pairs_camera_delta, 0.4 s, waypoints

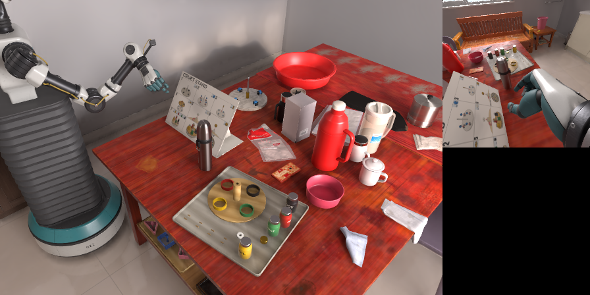R -253 -272 1586, 63 54 56, 13 63 -76, 18, tips 15 24 124, 15 70 126, 7 43 74, -10 40 66, -22 39 60. Base. Camera 1124, 0 -77 -64

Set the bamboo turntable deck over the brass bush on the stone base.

position x=-1 y=+0 z=-1 grip=-1 thumb thumb_x=+0 thumb_y=-1 thumb_z=+0 index index_x=+0 index_y=+0 index_z=+0 middle middle_x=+0 middle_y=+0 middle_z=+0 ring ring_x=+0 ring_y=+0 ring_z=+0 little little_x=+0 little_y=+0 little_z=+0 | base forward=-74 left=-34 turn_left=-0.2
